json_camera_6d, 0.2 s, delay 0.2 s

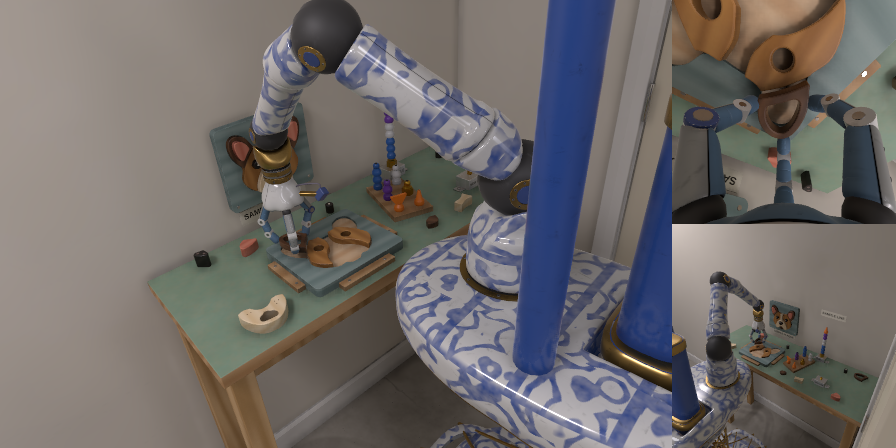R -99 32 1060, 13 85 52, -72 44 -54, 60, tips 0 -39 146, 34 18 147, -32 18 146. Base. Camera 622, -12 -84 -52
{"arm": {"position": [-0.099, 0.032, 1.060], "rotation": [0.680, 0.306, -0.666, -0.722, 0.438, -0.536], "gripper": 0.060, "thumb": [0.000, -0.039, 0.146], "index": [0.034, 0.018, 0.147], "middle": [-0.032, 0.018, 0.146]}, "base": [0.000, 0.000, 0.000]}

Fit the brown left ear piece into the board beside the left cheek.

{"arm": {"position": [-0.098, 0.039, 1.064], "rotation": [0.677, 0.308, -0.668, -0.725, 0.437, -0.533], "gripper": 0.046, "thumb": [0.000, -0.031, 0.145], "index": [0.026, 0.011, 0.145], "middle": [-0.027, 0.013, 0.145]}, "base": [0.000, 0.000, 0.000]}
